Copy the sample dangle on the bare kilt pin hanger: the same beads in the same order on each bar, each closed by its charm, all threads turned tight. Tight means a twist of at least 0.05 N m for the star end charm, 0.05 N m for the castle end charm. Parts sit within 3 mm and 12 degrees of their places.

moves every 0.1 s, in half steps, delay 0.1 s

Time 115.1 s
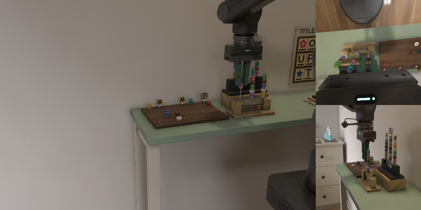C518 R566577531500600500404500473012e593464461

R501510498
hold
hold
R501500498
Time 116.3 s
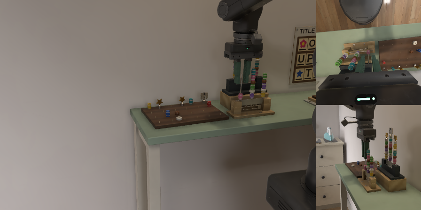C518 R566570531500600501404500473019e595464458

R497418498500496500500
R468464496498472499500
R437514494498448499500
R422540492500438500500
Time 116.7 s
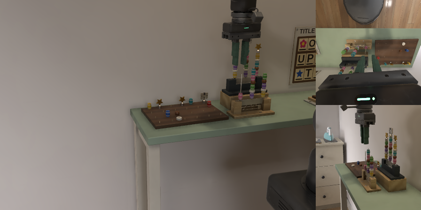C518 R559559530500600500411500454019e596463454

R423546490500436500503
R423546490500436500500
R422548492499438502500
R423548490499438502500
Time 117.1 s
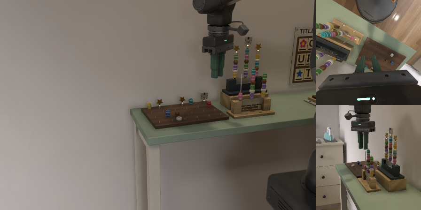C518 R542570528500600500443500418019e586465461

R424548491499436502500
R424548491501436503500
R427550491502442501500
R432548491500464500500
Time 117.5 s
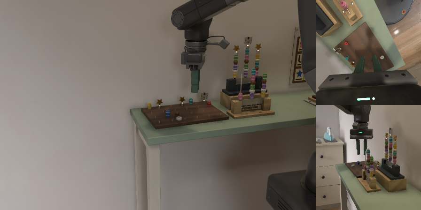C518 R527580527500600500482500402022e576469466

R438546492
R457536494
R477522496
R494508499
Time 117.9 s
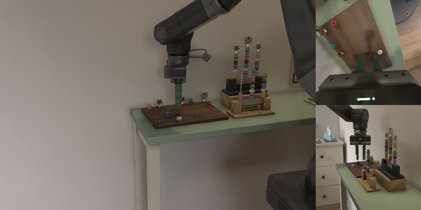C518 R514589525501600500493500400022e564475470

R500502500
hold
R501498498
hold
hold
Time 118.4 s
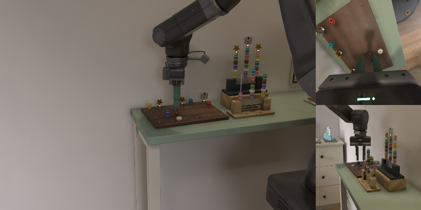C518 R514590525500600500492500400022e563475470

R504498498
R505496499
hold
hold
hold
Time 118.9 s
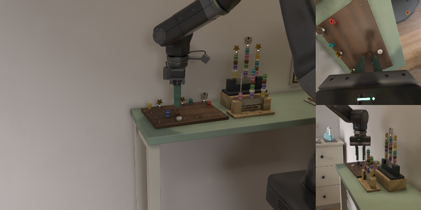C518 R514589525500600500492500400022e564475470

R502510501
R502520501
R503530499
R503532499
R501524498
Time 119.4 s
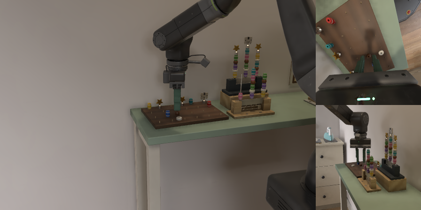C518 R514595525500600500492500400022e561477472

R501510498502500501487
R503504499
hold
R503500499
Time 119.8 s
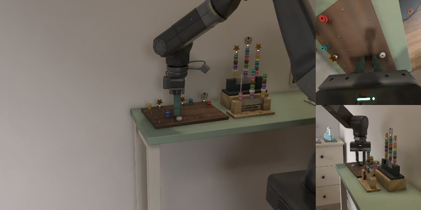C518 R514597525500600500492500400022e560478473

hold
hold
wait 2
R503482499
R507464500500502500500
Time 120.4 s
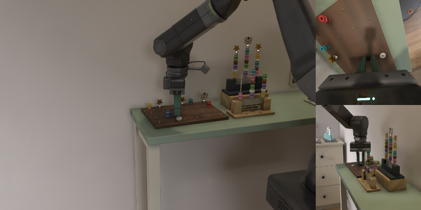C518 R514598525500600500492500400013e560478473

R534448501500512500500
R560440504500522500500
R572438507499536502500
R575440506498548499500
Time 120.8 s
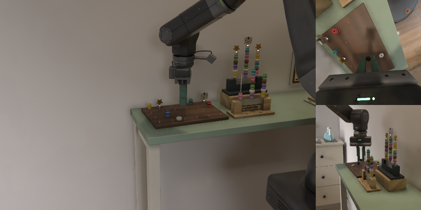C518 R523586526499600500480500402013e572471468

R577442507498552499500
R577444507500552500500
R579446506501554498500
R579446506501554498500
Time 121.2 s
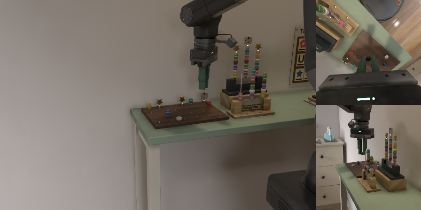C518 R537575528499600500448499415013e582467463

R581450507500552500500
R581454507500552500500
R581466507499552497500
R577480507499550497500
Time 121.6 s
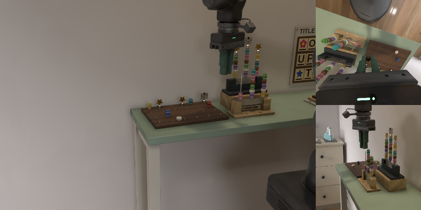C518 R557563530499600501415500447013e596463455

R550502505500542500500
R524516502500530500500
R507514500501514498500
hold
